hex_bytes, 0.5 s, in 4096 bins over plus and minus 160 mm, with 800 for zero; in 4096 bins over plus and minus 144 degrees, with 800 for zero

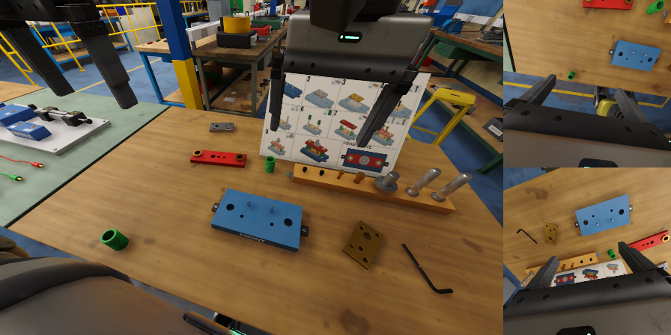R 93 132 206, 0 100 0, -95 0 32, 110. L -216 89 230, 0 100 0, 95 0 -32, 110. Base. Head 19 46. Camera 409, 0 72 70, 100 0 0

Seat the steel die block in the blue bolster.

8027228DC8008007243067E36F89B98008207E1000800800800800800
